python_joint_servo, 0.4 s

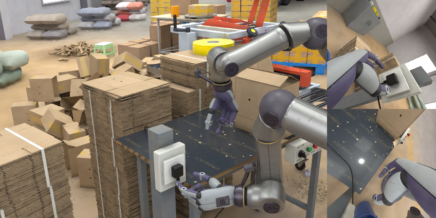R joints -21 47 76 -27 74 151, 589 -126 190, 24 41 -88, -40 -79 -47, 30, tips 16 15 137, 26 87 138, 6 37 99, -11 31 88. L joints -19 72 112 27 -92 80, 620 77 98, 86 -50 3, -50 -85 16, 30, tips 17 -15 137, 26 -87 138, 6 -36 98, -11 -31 88. Camera 305 1003 696, 36 -87 -34, -93 -37 -4
right.servo_j([-0.370, 0.816, 1.318, -0.463, 1.285, 2.628])
right.gripper.move(0.030)
right.move_thumb(0.016, 0.015, 0.137)
right.move_index(0.026, 0.087, 0.138)
right.move_middle(0.006, 0.037, 0.099)
right.move_ring(-0.011, 0.031, 0.088)
left.servo_j([-0.336, 1.256, 1.959, 0.466, -1.603, 1.401])
left.gripper.move(0.030)
left.move_thumb(0.017, -0.015, 0.137)
left.move_index(0.026, -0.087, 0.138)
left.move_middle(0.006, -0.036, 0.098)
left.move_ring(-0.011, -0.031, 0.088)

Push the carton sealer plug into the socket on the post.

right.move_thumb(0.017, 0.015, 0.137)
right.move_index(0.025, 0.087, 0.138)
right.move_middle(0.005, 0.037, 0.099)
right.move_ring(-0.011, 0.031, 0.087)
left.servo_j([-0.326, 1.251, 2.030, 0.457, -1.666, 1.431])
left.move_middle(0.005, -0.036, 0.099)
